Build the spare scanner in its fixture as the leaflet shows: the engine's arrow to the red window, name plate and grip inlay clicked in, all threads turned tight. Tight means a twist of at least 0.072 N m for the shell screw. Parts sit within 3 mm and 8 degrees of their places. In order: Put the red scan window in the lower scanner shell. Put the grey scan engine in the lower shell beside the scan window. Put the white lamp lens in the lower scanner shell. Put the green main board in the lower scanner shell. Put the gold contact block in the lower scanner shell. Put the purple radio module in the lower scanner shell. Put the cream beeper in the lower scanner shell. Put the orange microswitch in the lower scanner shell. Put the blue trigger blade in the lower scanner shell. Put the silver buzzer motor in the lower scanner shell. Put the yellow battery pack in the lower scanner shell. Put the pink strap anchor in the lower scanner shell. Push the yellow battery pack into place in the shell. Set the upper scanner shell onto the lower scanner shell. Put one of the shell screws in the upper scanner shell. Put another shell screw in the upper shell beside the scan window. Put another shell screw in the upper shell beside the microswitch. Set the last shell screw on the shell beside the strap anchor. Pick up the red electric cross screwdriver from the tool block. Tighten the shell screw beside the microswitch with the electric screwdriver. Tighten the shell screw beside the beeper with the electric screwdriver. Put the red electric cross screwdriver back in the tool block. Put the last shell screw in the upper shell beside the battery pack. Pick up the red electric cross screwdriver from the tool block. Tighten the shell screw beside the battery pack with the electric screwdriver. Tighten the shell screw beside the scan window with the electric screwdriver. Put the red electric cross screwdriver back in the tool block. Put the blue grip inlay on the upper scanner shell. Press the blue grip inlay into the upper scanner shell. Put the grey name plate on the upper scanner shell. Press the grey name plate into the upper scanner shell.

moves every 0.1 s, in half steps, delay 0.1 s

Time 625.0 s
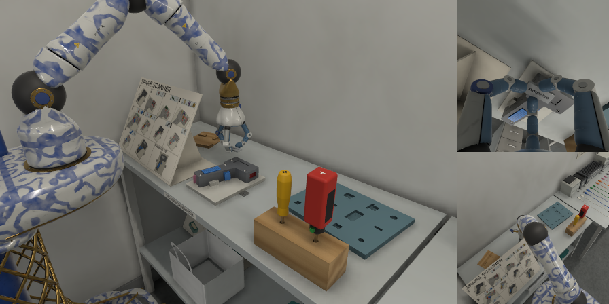C524 R499606482500600501569500428023t500481631i517509632m482509633e440488469

R520520450497508501500i498500499
R511526474
R504526491500502500500
R500514500m502500499
hold
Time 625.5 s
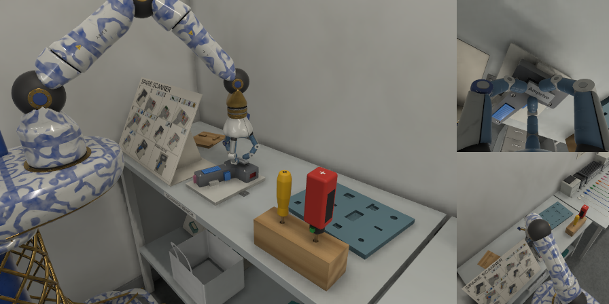C524 R503611472500600500565500424023t500481631i518509632m482509632e445491465

hold
R500500500
hold
Ri497499498m503499498
Rt500501500
hold
Rt500500501i497500499m502500499
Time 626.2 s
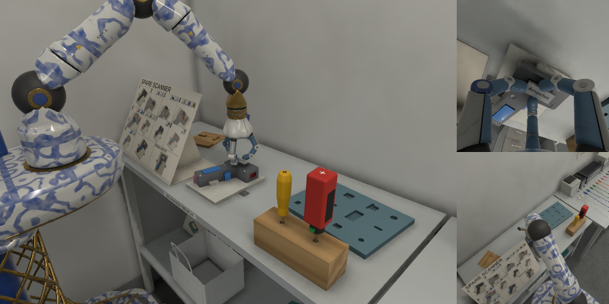C524 R503611473500600500565500424023t500481631i518509632m482509632e445491465

hold
hold
R500500500
R500502500500502500500
R500504500
R500504500
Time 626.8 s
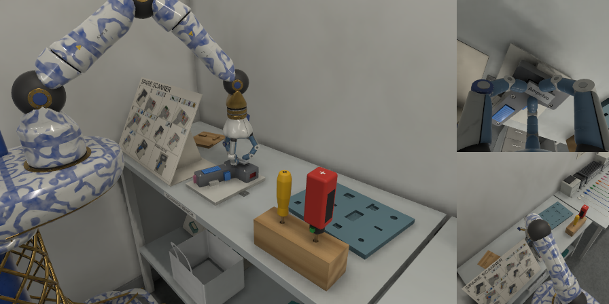C524 R503611473500600500564500423023t500481632i517509632m482509632e445492465

R500504500
R500506500
hold
Rt500501500i497499499m503499499
hold
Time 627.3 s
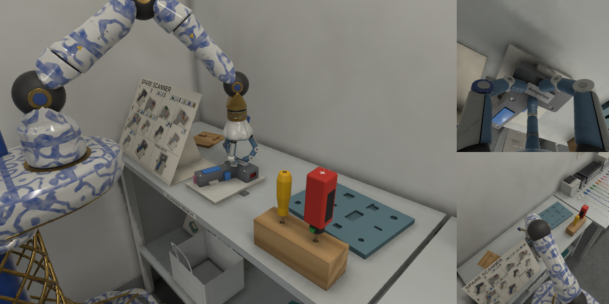C524 R503613473500600500564500423023t500481632i517509632m482509632e446492465

hold
Ri498499499m502500499
Rt500499500i500500499m500500499
Ri501501500m499501500
Rt500498500i502501500m498501500
Rt500497500i503502500m498502500
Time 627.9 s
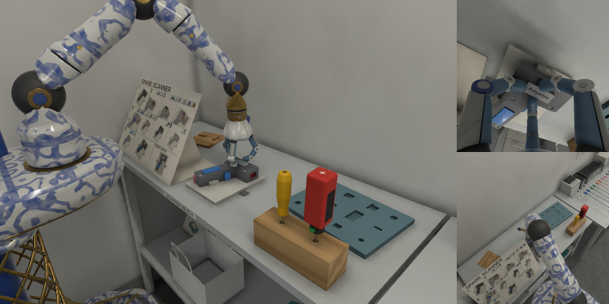C524 R503613473500600500564500423024t500481632i517509632m482509632e446492465

Rt500496500i503502500m498502500
hold
hold
R501494498
R503486495i500501500
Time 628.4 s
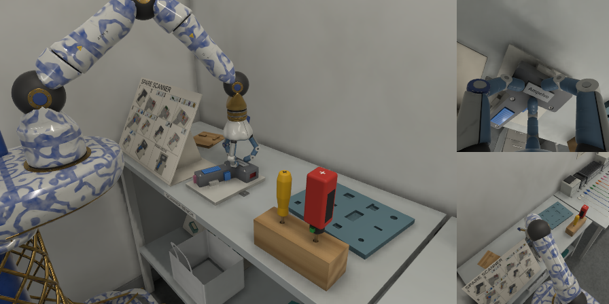C524 R503613473500600500564500423031t500476632i521511632m479512632e446492465

R506484492
R510490489
R509496491
R504500496
R501500498
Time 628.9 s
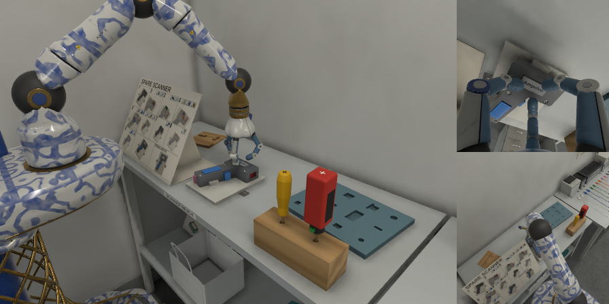C524 R504610471500600500564500423032t500476632i521512632m479512632e446491464

hold
hold
Rt500505500i496497500m504498500
hold
Rm504498500
R500504500t500503500i496498500m504498500
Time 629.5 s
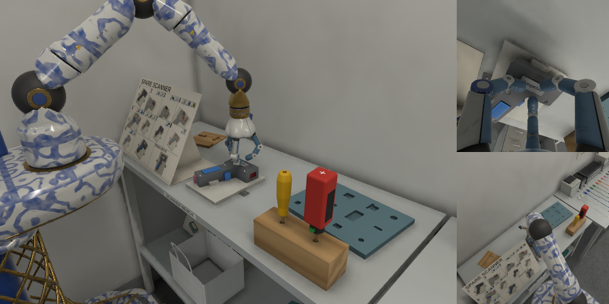C524 R505610470500600500564500423024t500480632i518510632m482510632e446492464

R500510500t500503500i496498500m504498500
R500518500t500503500i496498500m504498500
R500520500t500499500i499500500m501500500
R500522500t500503498i495497497m506497497
R500530500502500501500t500508495i489494492m512494492
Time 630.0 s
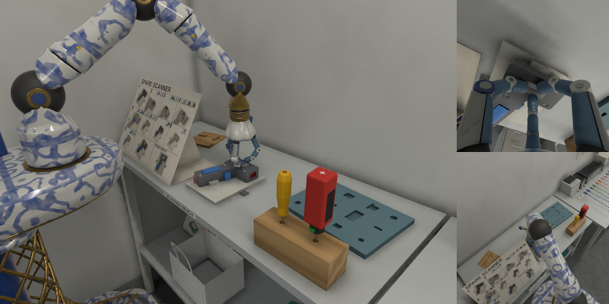C524 R505613470500600500564500423016t500483631i513507631m486508631e447493464

R500534500t500513493i483491488m517490488
R497532501t500512494i483491488m517491488
Rt500506499i489494495m511495495
Rt500505500i490495496m509495496
Rt500504501i492496497m508496498
Rt500503501i493497498m507497499
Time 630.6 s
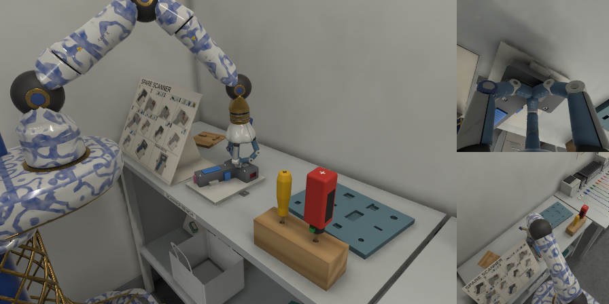C524 R505614470501600501564500423000t500491626i507503626m494503625e448494464

Rt500502502i495498500m505498500
R497524501t500501503i496498501m504499501
R497512501t500495504i502502503m498502503
R496494498t500484507i513508507m487508507
R493460496t500477508i521513507m479513508
R489426495t500478506i521513506m480512506
R478412485t500488501i513508502
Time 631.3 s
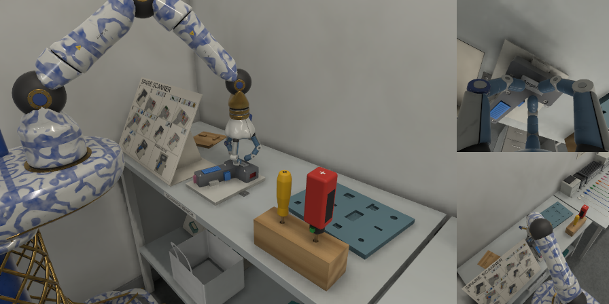C524 R504608470500600501564501423032t500474634i520511632m480511633e446491463

R468418475t500496500
R466426474
R470436476497500501500t500501500
R477456484
R485474490
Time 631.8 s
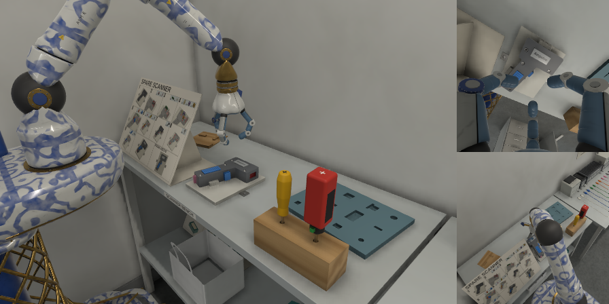C524 R496588464501600500564500423050t500467634i529517634m471516634e433476458

R494488495
hold
hold
hold
hold
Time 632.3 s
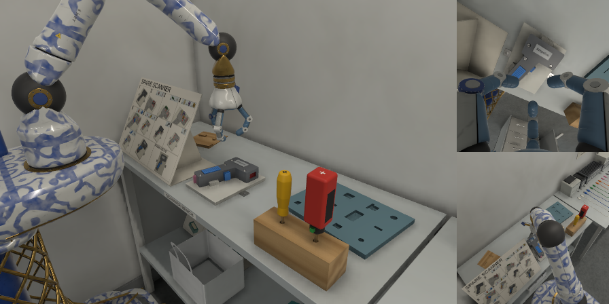C524 R495586463500600500564500423050t500467634i529517634m471516634e430474456

hold
hold
hold
hold
hold
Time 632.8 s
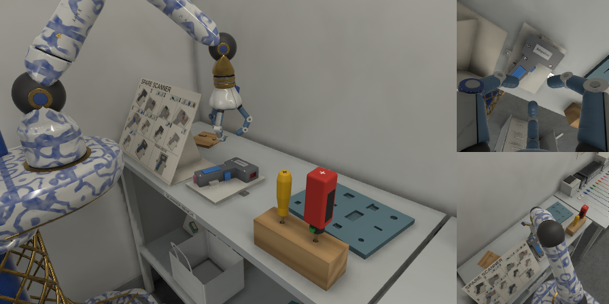C524 R495586463500600500564500423050t500467634i529517634m471516634e430474457

done
